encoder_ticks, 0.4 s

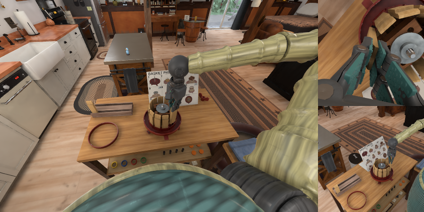R joints 137 60 50 137 -74 -77 -42, 496 -244 259, 0 -2 -100, 95 32 0, 8. Torso joints 676. Base. Camera 126 -27 705, 65 -23 -72, -33 -94 0
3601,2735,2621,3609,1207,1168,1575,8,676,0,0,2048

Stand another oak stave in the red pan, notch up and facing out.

3579,2734,2601,3617,1170,1195,1586,0,675,0,0,2048
